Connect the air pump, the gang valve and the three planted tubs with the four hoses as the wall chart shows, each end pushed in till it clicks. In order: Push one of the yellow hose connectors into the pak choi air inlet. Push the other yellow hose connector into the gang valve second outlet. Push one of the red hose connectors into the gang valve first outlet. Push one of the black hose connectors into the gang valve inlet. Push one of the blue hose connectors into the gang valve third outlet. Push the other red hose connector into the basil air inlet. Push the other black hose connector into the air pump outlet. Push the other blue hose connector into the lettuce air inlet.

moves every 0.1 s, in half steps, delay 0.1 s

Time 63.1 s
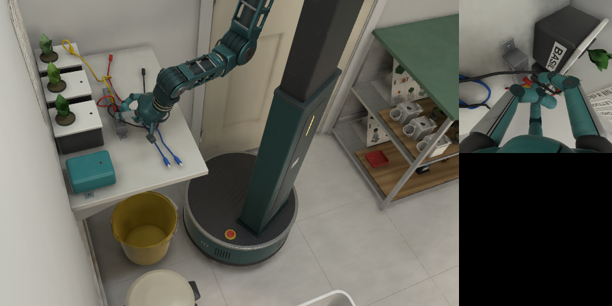C553 R448751467419554522449416517018t500527616i513507652m491505649e531709506

R502500499480516509500
R501500497480516509500
R501500497480516509500
R502502499481514507500
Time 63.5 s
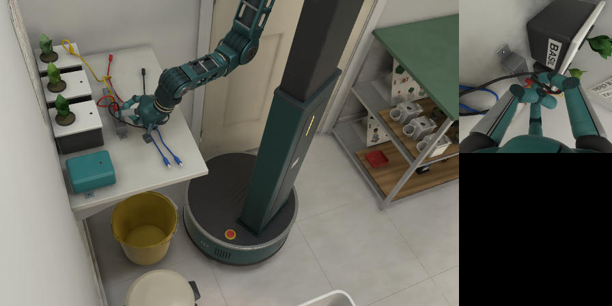C553 R448751467418552525458416535018t500527615i513507652m491505649e533710507

R500500500489508504500
hold
hold
hold
R500498500506494494500
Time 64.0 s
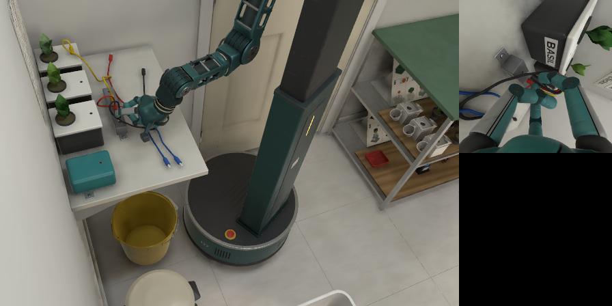C553 R448751467418551525462418543018t500527616i513507652m491505649e534710508

R498496501512490487500
R496494501515488484500
R499496503515486484500
R499496503515488484500
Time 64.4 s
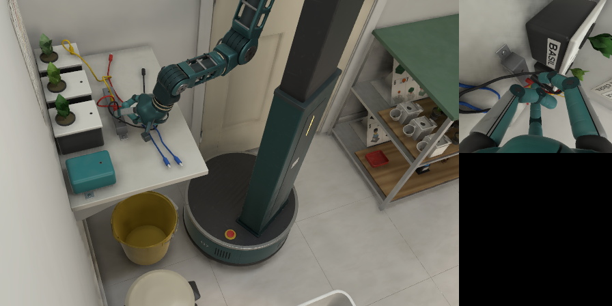C553 R448750467420556524453418534018t500527615i513507652m491505649e531709507

R498496501514488484500
hold
R498498501503498497500
hold
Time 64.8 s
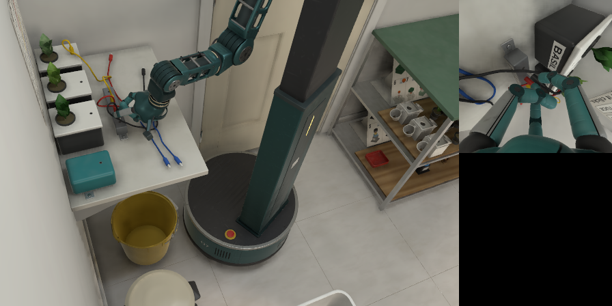C553 R448750467424561523443421523018t500527615i513507652m491505649e528708504

hold
hold
hold
R502502493501494504500
R503502486500486506500
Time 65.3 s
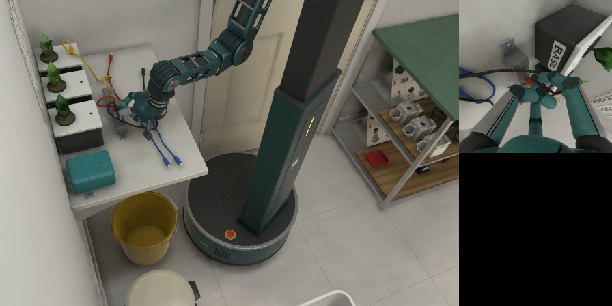C553 R448750467425561523443421522018t500527616i513507652m491505649e528708504

R505504479500482506500
R505506473500482506500
R505508473502482506500
R503508478502482506500
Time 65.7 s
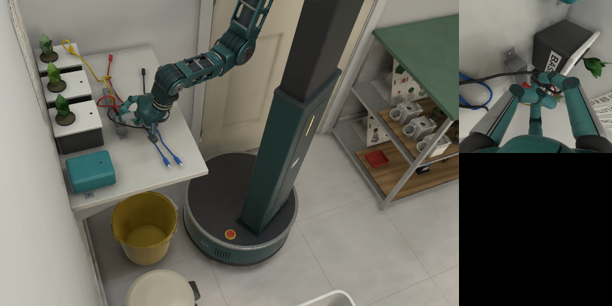C553 R449750463420558514444418515018t500527615i513507652m491505649e530709505

R502506487500482506500
R504506499500482506500
R504502516502482506500
R501500527502484506500
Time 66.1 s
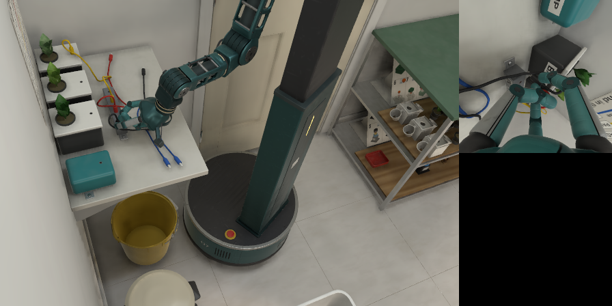C553 R449752459416554504446416506018t500527616i513507652m491505649e533710507

R499498532499488504500
R497496533499494503500
R495496527501498502500
R496496518
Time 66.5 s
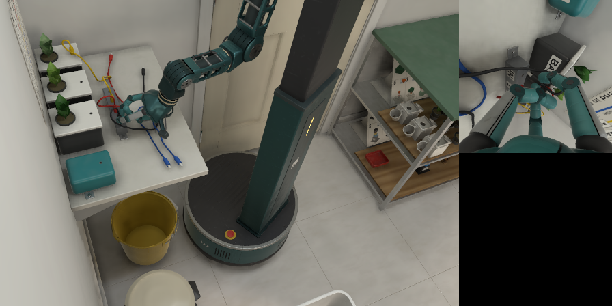C553 R449751466414551496449414501018t500527615i513507652m491505649e537712514

R497498510
hold
R500500500
hold
